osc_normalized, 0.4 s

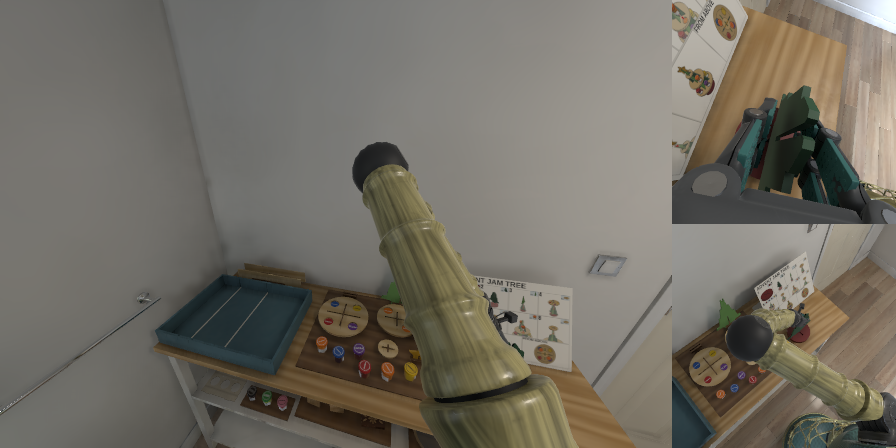R 293 -723 176, -40 -43 -81, -74 67 1, 28. Camera 132 -45 828, 81 -43 -40, -47 -88 0

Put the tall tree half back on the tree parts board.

[0.007, 0.005, 0.019, 0.000, 0.000, 0.000, 0.50]
